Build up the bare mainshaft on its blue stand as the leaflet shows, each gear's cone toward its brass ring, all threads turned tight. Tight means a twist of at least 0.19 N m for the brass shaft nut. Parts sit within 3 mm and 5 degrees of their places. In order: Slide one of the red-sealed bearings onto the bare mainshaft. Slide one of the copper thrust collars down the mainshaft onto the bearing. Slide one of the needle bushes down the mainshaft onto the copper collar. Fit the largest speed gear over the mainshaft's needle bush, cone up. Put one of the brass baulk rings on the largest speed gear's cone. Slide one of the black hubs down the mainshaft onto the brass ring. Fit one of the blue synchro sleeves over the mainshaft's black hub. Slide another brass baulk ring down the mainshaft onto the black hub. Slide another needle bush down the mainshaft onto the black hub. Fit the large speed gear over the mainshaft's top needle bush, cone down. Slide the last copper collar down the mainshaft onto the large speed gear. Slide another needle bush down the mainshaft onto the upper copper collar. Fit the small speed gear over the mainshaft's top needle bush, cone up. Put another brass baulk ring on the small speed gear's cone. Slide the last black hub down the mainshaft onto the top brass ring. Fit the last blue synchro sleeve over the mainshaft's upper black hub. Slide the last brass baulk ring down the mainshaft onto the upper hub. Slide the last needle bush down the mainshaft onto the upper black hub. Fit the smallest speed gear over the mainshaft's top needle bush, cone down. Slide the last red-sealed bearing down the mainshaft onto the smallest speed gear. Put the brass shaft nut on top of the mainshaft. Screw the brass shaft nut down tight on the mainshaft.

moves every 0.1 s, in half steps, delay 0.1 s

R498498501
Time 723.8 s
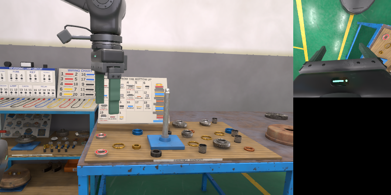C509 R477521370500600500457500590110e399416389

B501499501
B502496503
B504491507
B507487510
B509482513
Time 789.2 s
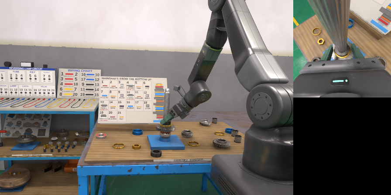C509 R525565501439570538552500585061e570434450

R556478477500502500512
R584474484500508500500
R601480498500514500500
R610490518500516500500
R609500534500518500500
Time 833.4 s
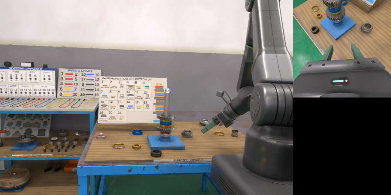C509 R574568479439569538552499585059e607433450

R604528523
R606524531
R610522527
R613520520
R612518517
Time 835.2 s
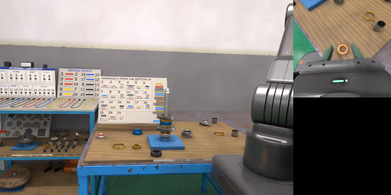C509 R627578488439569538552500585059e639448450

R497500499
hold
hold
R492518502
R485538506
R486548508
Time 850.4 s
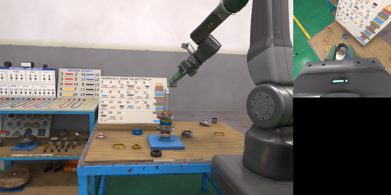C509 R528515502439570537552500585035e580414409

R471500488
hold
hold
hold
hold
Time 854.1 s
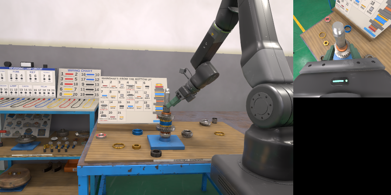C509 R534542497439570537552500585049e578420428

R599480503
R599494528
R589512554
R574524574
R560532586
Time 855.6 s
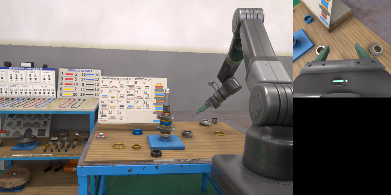C509 R582564556439570537552500585085e600454472

R546538589
R549538587
R551536586
R550532580
R548528567
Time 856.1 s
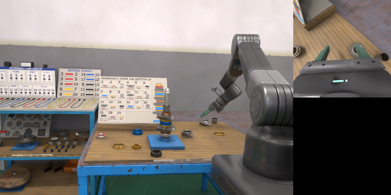C509 R594573577439570537552500585085e606472483

R541522551
R531518536
R515510519
hold
hold
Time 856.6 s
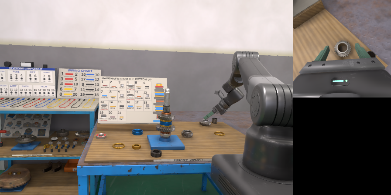C509 R602579588439570537552500585085e611490489

R499496498
hold
hold
R497496499
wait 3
R490516503
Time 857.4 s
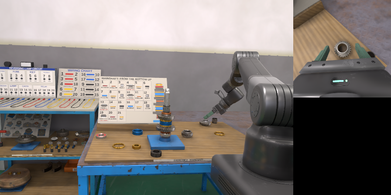C509 R602578588439570538552500585085e610490489

R485534506
R485546506
R490542503
R493530499
R496518497
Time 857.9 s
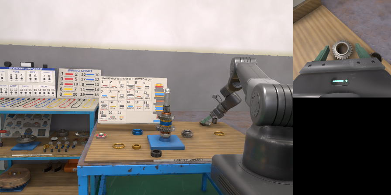C509 R600588589439570538552500585085e609498491

R499506498
R499502498
hold
R499498498500500500474
hold
hold
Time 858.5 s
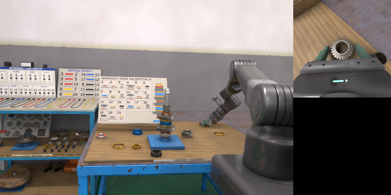C509 R599590589439570538552500585085e609499491

hold
hold
hold
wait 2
R493472490
R482446480
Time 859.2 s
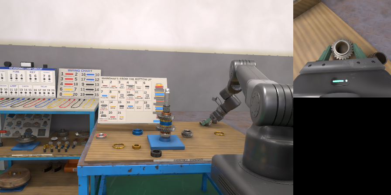C509 R599589589439570538552500585070e609499491

R468422463
R457416446
R450416436
R443422433
R440428430
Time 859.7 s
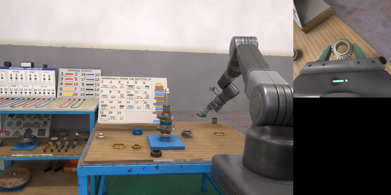C509 R588569576439570538553500585070e603469482

R441430429500498500500
R441430429
R440430428
R440432428
R440432428
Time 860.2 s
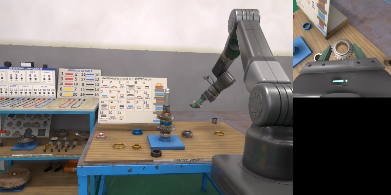C509 R574553559439570538552500585070e596450470

R439432429
R440434428
R440434428
R440434428
R439436426
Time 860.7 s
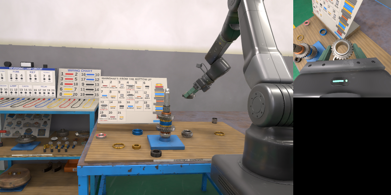C509 R556534538439570538552500585070e586429446

R438438424
R437440425
R437444425
R437452421
R436458419
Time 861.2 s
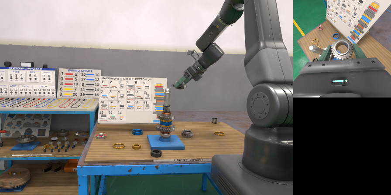C509 R539520518439570538552500585070e581418424

R437472422
R441486429
R453502443
R467508456
R484506475
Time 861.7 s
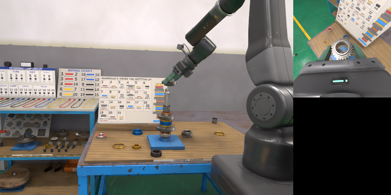C509 R525518502439570538552500585070e579415411

hold
hold
hold
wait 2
R502498499
hold
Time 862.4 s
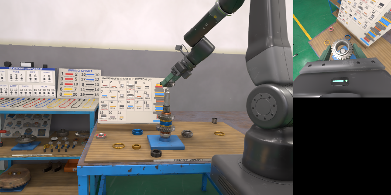C509 R524518501439570537552500585070e579415411

hold
hold
R503516496
R503536496
R504558498
R502570499
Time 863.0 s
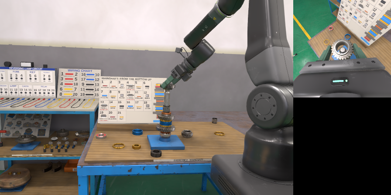C509 R525522501439570538552500585070e578415414

R501570497
R503558496
R504540498
R503526496
R503522496
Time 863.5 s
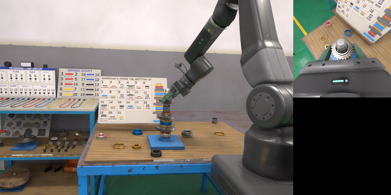C509 R525540501439570538552500585070e573421428

R503524496
R502530499
R501534497
R501524497
R503512496
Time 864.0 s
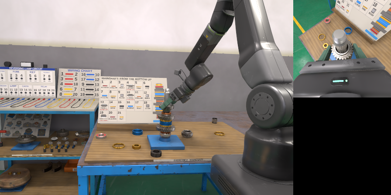C509 R525548501439570537552500585070e572424435

R503502496
hold
hold
R502500499500500500515
hold
hold
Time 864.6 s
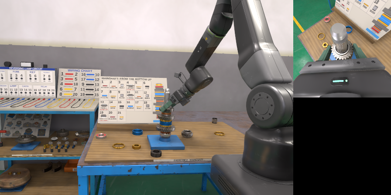C509 R525549501439570537552500585070e572425436

hold
hold
hold
R524498482
R554500466500500500487
R583504460
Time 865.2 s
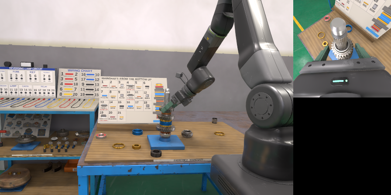C509 R530549498439570537552500585085e575424435

R597512465
R602526490
R598536522500500500500
R594542547
R588540562
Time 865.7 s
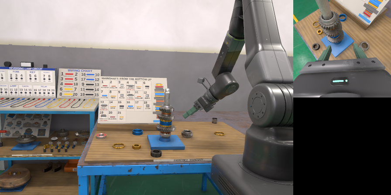C509 R556557499438569538552500585072e589427443

R585536568
R584534571
R586532570
R586532570
R585530568
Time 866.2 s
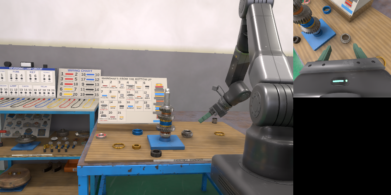C509 R579566518438569537552500586072e602439458

R586530567
R588530566
R587530564
R582528558
R573526551
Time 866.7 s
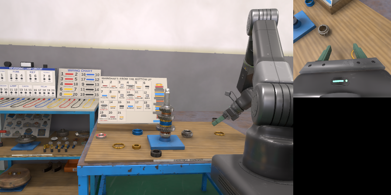C509 R602574535438569537552500585072e615453468

R560522540
R546518530
R526508515
hold
hold
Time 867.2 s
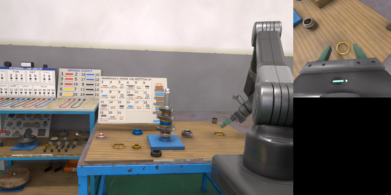C509 R612578542439569537552500585072e621461472

hold
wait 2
R496498497
R495498498
hold
hold
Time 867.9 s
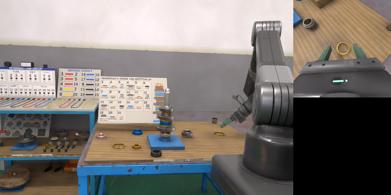C509 R612578542439570538552500585072e620461472

hold
R488518504
R479538511
R480548513
R489544508
R494534501
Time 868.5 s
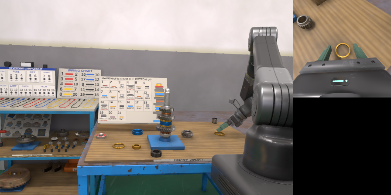C509 R608586544439570537552500585072e620466476

R497520499
R497508499
R499502498
hold
R499498498500500500474
hold
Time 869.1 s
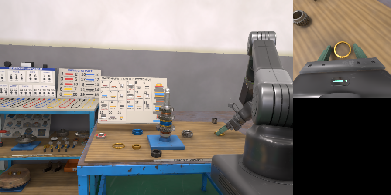C509 R608591545439570538552500585072e620470478

hold
hold
hold
hold
R493472495502500499490
R483446489
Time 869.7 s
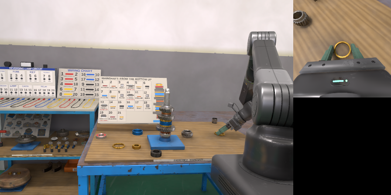C509 R608590545439570537552500585058e620470478

R464424481500500500500
R449420473
R437418468
R433420464
R430424463
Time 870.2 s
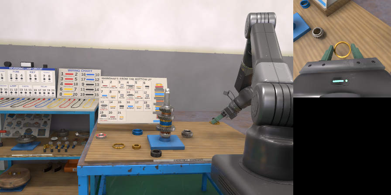C509 R594569538439570538553500585058e609449467

R429426461
R428426459
R429426461
R429426461
R429426461
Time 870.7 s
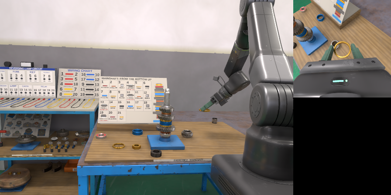C509 R576549528439570538553500585058e597433451

R426428460
R426428460
R426430460
R425430459
R424434457
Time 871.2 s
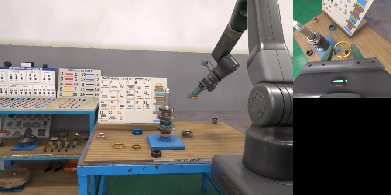C509 R556531518439570538552500585058e587421431

R422438456
R419444455
R416454454
R419470455
R425486459
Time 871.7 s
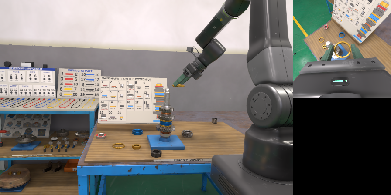C509 R534518506439570538552500585058e581415414

R441502466
R455510476
R477508487
R493502495
hold
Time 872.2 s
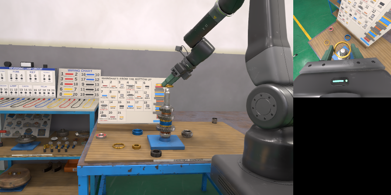C509 R524519501439569538552500585058e578415411

hold
hold
hold
R504500500
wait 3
R501514497
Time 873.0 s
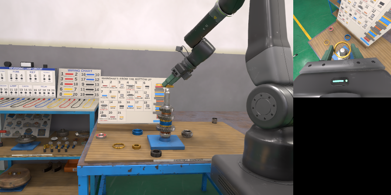C509 R525519501439570538552500585058e578415412

R501532497
R502552499
R502564499
R502568499
R502562499
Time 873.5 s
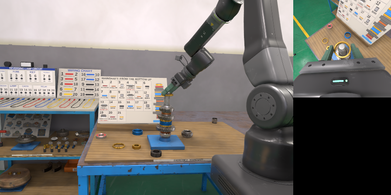C509 R525533501439569538552500585058e575418422

R502546499
R501534497
R501522497
R501516497
R501510497
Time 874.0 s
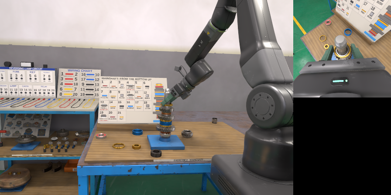C509 R525542501439569538552500585058e573421429

R501508497
hold
R502500499
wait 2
R501500497502500499514
hold
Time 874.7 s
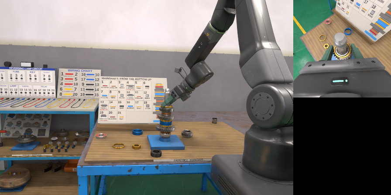C509 R525544501439569538552500585058e573422431

hold
R502500499
hold
hold
hold
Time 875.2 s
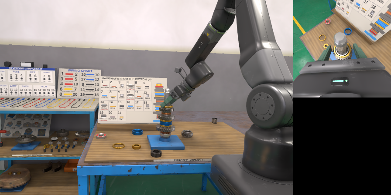C509 R525544501439569538552499585072e573422431

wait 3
R519488485
R539480467
R550478446
R543486429498500501489
R505502420
